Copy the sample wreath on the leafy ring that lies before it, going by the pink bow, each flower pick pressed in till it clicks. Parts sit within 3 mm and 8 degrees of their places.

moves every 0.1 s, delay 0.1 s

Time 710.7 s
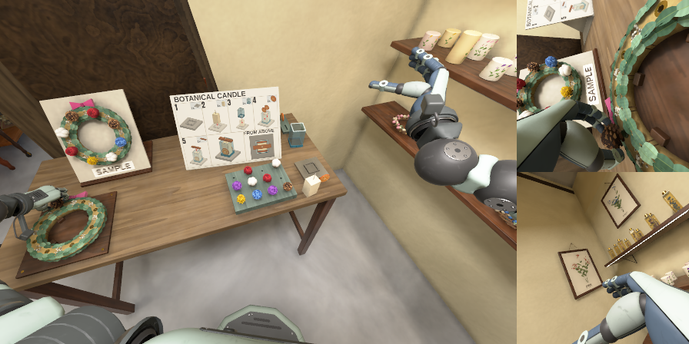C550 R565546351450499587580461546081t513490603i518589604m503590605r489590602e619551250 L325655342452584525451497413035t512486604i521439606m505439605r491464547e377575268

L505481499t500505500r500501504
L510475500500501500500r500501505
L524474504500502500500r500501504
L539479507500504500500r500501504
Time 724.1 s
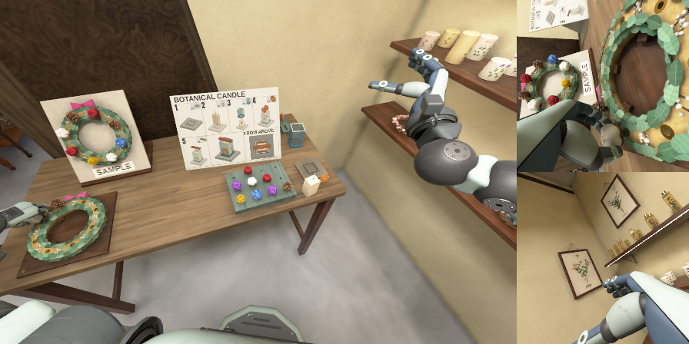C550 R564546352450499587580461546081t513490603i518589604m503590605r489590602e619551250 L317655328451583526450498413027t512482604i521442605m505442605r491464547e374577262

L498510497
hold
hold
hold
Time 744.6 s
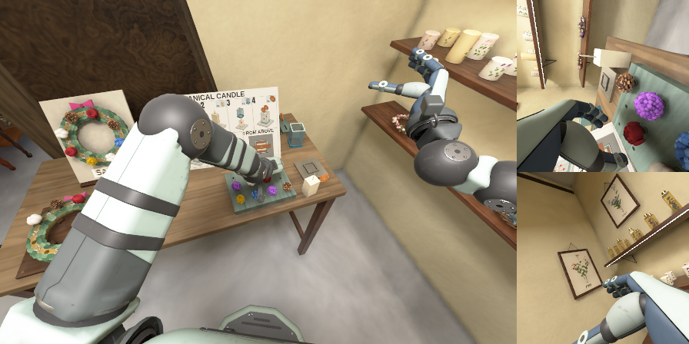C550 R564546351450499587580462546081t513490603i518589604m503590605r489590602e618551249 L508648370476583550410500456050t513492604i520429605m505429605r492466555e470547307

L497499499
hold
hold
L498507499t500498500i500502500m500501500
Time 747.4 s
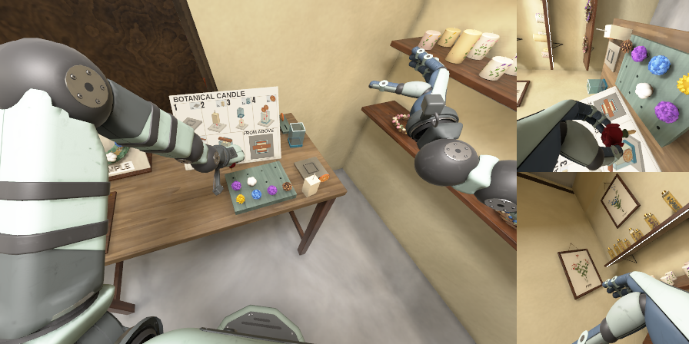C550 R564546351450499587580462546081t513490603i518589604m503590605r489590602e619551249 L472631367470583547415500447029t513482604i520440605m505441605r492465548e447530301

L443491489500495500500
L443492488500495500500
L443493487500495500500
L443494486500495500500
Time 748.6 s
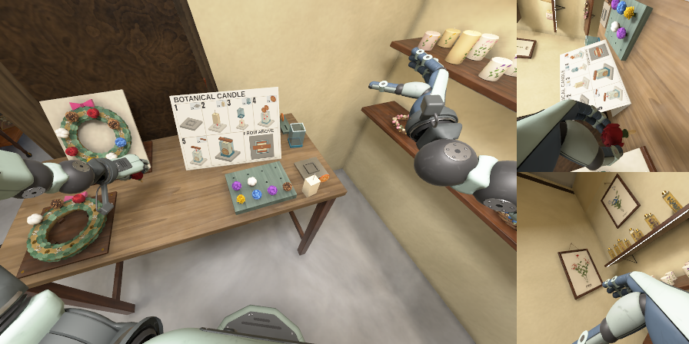C550 R564546351450499586580461546081t513490603i518589604m503590605r489590602e619551250 L404625350462583540428501430029t513482604i520440605m505441605r492464548e404526276

L446501480499494500500e504503509
L447501479500495500500e497507508
L447502477500495501500e492512506
L446504476500495501500e484514500
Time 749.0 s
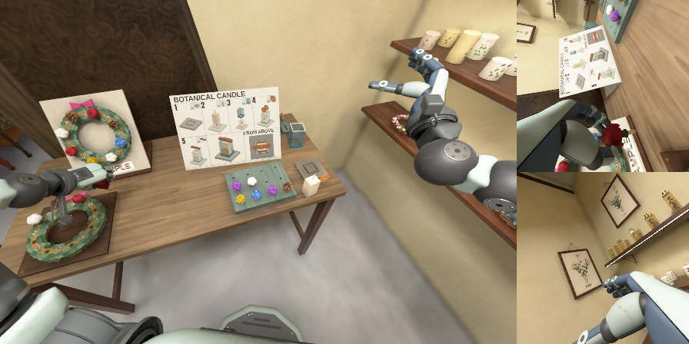C550 R564546351450499587580462546081t513490603i518589604m503590605r489590602e619551249 L378626341458583537435500424029t513482604i520440605m505441605r492464548e403527278

L447505476500495500500e481518498
L448506475500495500500e480520497
L449508474500495500500e477522492
L450509474500494500500
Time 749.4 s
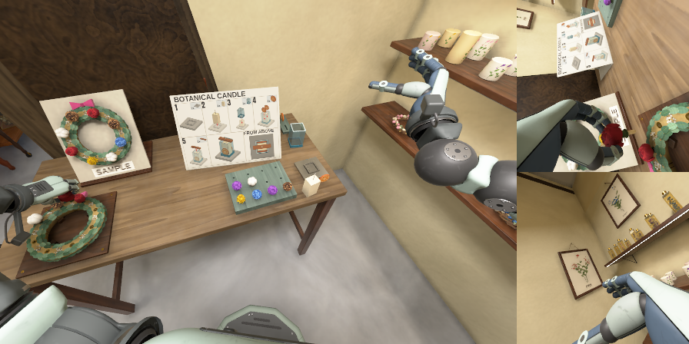C550 R564546351450499587580461546081t513490603i518589604m503590605r489590602e619551250 L356628331456583533440500420029t513482604i520440605m505441605r492464548e396534277

L450511473501494500500
L452513472501495500500
L454517471500495501500e477534488
L458522472500495501500
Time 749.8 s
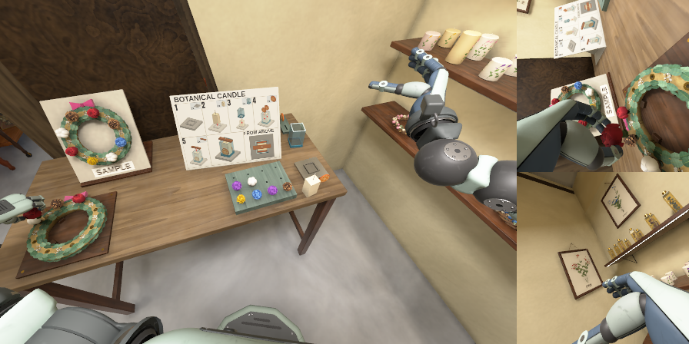C550 R564546351450499586580461546081t513490603i518589604m503590605r489590602e619551250 L338633321454583531445501416029t513482604i520440605m505441605r492464548e385545270

L468525478500496500500
L479525485501497500500
L490521491
L497516496500499501500
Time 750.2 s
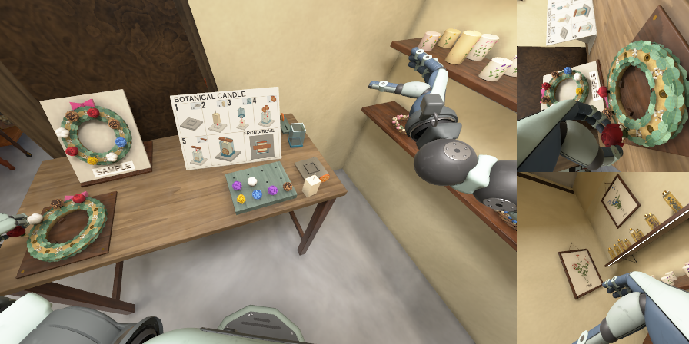C550 R565546352450499586580461546081t513490603i518589604m503590605r489590602e620551250 L323644311452583528451501413029t513482604i520440605m505441605r492464548e378559264

L500507499
L501501499
hold
hold
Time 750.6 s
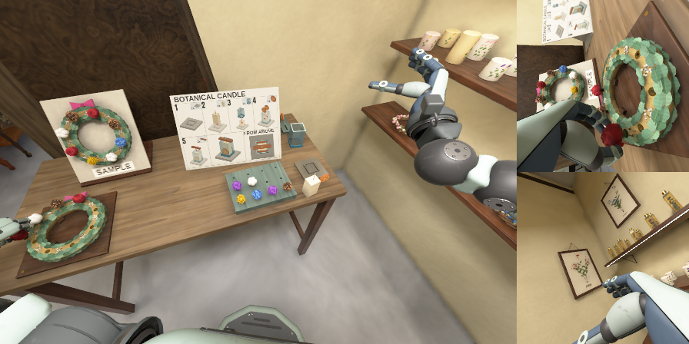C550 R565546352450499587580461546081t513490603i518589604m503590605r489590602e619551250 L322648311451583527451500413029t513482604i520440605m505441605r492464548e376563263

hold
hold
L502499499
L503499499
hold
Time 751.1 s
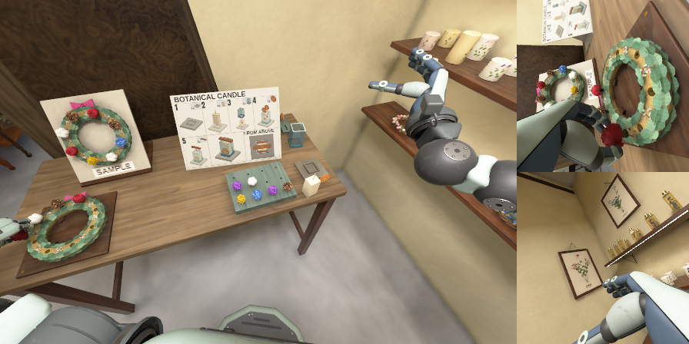C550 R565546352450499587580461546081t513490603i518589604m503590605r489590602e619551250 L322648311451583527451500413029t513482604i520440605m505441605r492464548e377563263

hold
hold
L502500498
L503502498
L502504498
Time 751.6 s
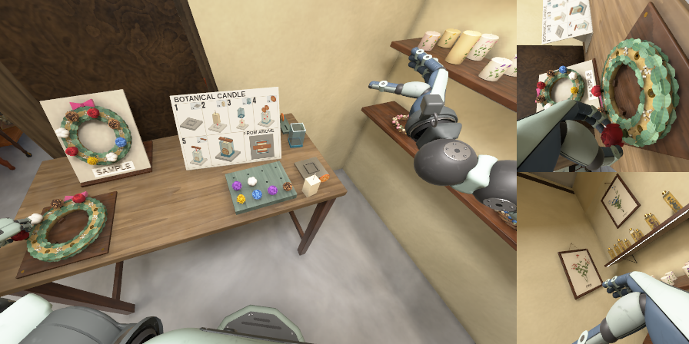C550 R565546352450499587580461546081t513490603i518589604m503590605r489590602e619551250 L323648311451583527451500413029t513482604i520440605m505441605r492464548e377563264

L501505499
L501506499t502483496i500508498m499509497r500499499
L501507499
hold
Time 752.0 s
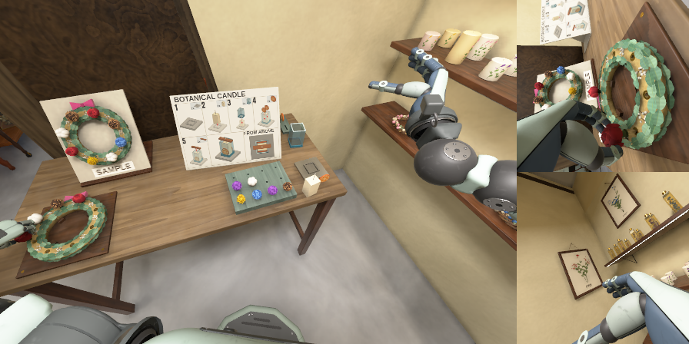C550 R565546352450499587580461546081t513490603i518589604m503590605r489590602e619551250 L323650311451583527451500413029t513482604i520440605m505441605r491464547e376564263

hold
hold
L500501500499500497500t503474492i498513497m500513495
L498504501497500495500t504466486i498517495m500517493
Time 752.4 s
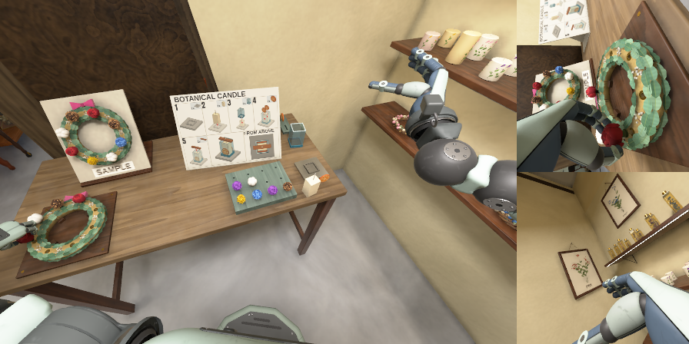C550 R565546352450499587580461546081t513490603i518589604m503590605r489590602e619551250 L323652310451583527451500413028t513482604i520441605m505441605r491463547e376565263

L498506500t504465486i498518495
L499505499t504464485i497518494m500518493
L500506498
L499507498i497519494
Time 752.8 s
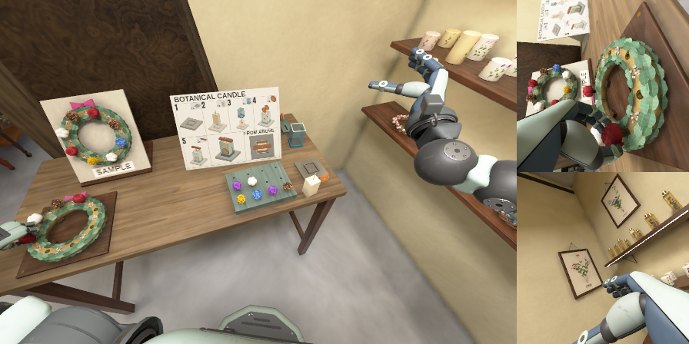C550 R565546352450499587580461546081t513490603i518589604m503590605r489590602e619551250 L323654311455586525451500413027t513481604i521441605m505441605r491463547e375569261

L499509498
L498511498
hold
hold
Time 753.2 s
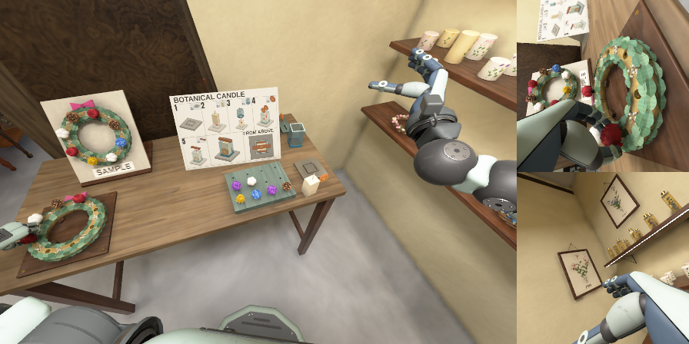C550 R564546352450498587580462546081t513490603i518589604m503590605r489590602e618551251 L321655312455585526451500413027t512481604i520441605m506441605r491463547e373571261

hold
L499503498t504470489i498515496m499515494
L501498498t503474491i498513496m499513495
L501496499t503477493i498511497m499512496
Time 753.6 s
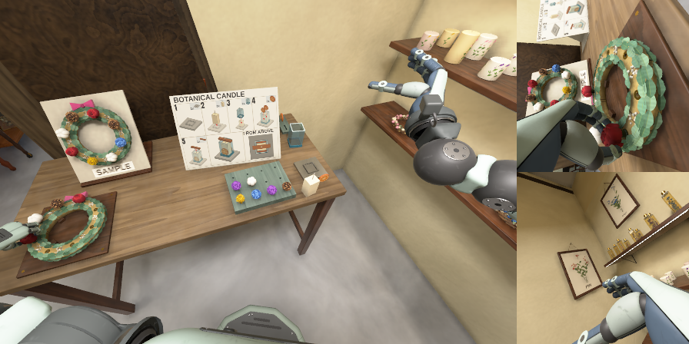C550 R564546352450499587580462546081t513490603i518589604m503590605r489590602e618551251 L322655311455586525451500413027t512481604i520441605m505441605r491463547e374570261

L501494499t502479494i499510498m500510497
L501494499t502480495i499509498m500509497
Lt501482495
Lt500483496
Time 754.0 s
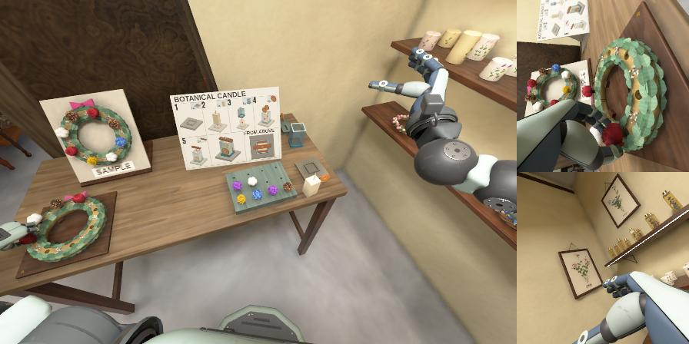C550 R565546352450499587580461546081t513490603i518589604m503590605r489590602e620551250 L323654310455586525451500413028t513482605i520440605m505441606r491463547e376568261

Li499509498m500509497
Lt500487497i499507499m500506498
L501498499t500495499i500502499m500502499
L501501499t500500499i499500500m499500500
Lt499500500i500499500m500499500
Lt499500500m500499500
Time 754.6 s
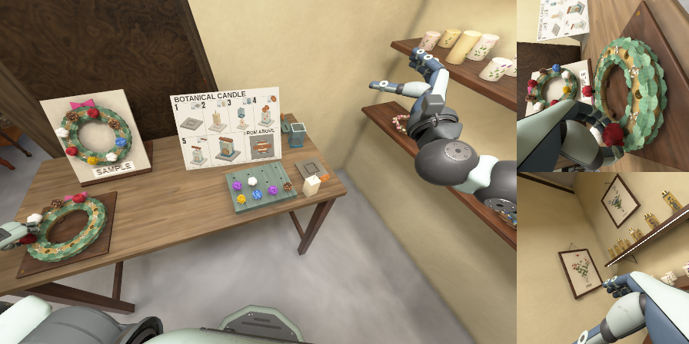C550 R565546351450499587580461546081t513490603i518589604m503590605r489590602e620551250 L323654311455586525451500413030t513483605i521440605m506440606r491463547e375569261

Lt500501500i500499500m500499500
L501499499t500502500i500497500m500497500
L501494498t500506500i500494500m500494500r500501502
L502489499t500508500i499491500m500491500r500502505
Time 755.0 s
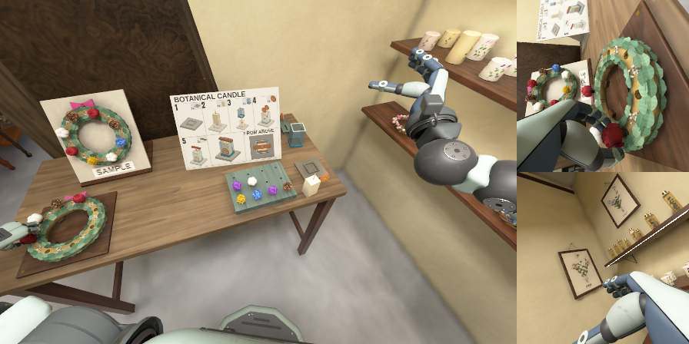C550 R565546352450499587580461546081t513490603i518589604m503590605r489590602e619551250 L323655311455586525451500413034t513485605i521438606m505438606r491463547e375569262

L504481501r500502505
L508476504500501500500t500503500r500502505
L521475514500502500500r500501504
L534480522500504500500
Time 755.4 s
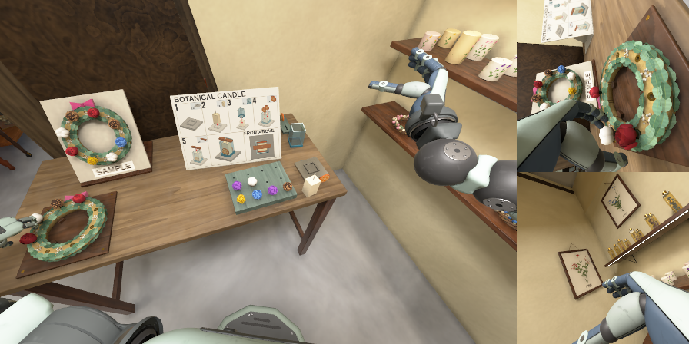C550 R565546352450499587580461546081t513490603i518589604m503590605r489590602e619551250 L324648312455586525451500413049t513492605i520430606m505430606r492466552e377563264

L544485527500505500500r500500502e518468521
L548490528500505500500e520471520
L550492527500505500500
L551494526501505500500
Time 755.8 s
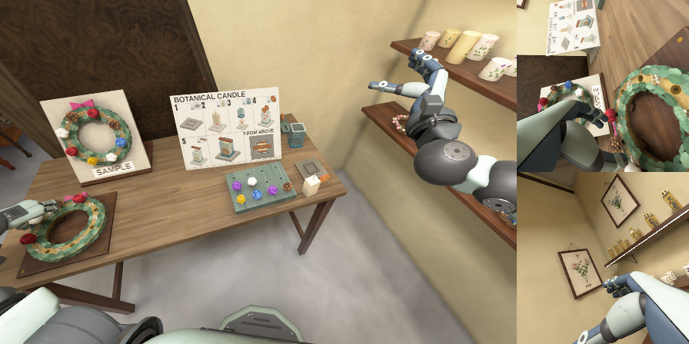C550 R565546352450499587580461546081t513490603i518589604m503590605r489590602e619551250 L338642321456586528446500416050t513492605i520429606m505430606r492466555e384550273

L552494525501505500500
L553495524500505500500
L553496522500505500500
L554496521500505500500
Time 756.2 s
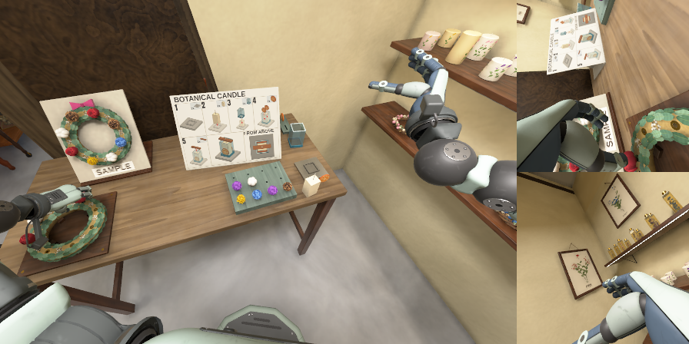C550 R564546351450499587580461546081t513490603i518589604m503590605r489590602e619551250 L362640334458585532440500420050t513492605i520429606m505430606r492466555e394541282

L554496520500504500500e523487514
L554497519500504500500e523489514
L554497518501505500500
L554498516501505500500
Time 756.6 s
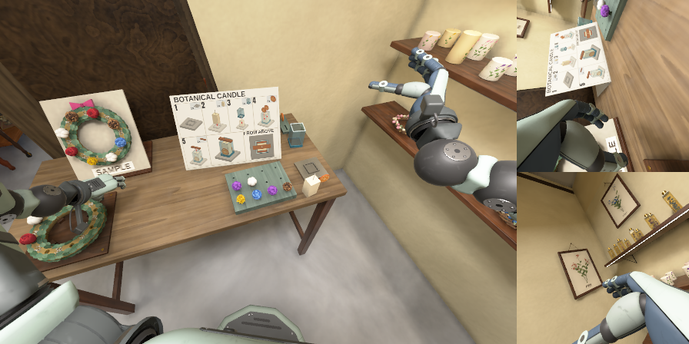C550 R564546351450499587580461546081t513490603i518589604m503590605r489590602e619551250 L384639343460585534435500424050t513492605i520429606m505430606r492466555e404536288

L555498516500505500500
L555498515500505500500
L555498514500505500500
L555499513500504500500
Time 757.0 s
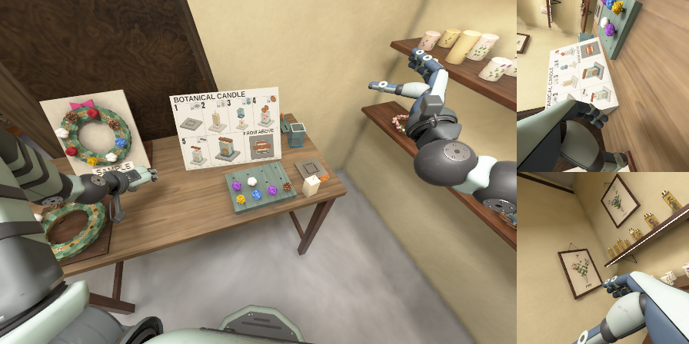C550 R564546351450499587580462546081t513490603i518589604m503590605r489590602e619551250 L408638351463585537430500429050t513492605i520429606m505430606r492466555e416532294

L556499513501504500500
L556499512501505500500
L556499510500505501500
L555499509500505501500
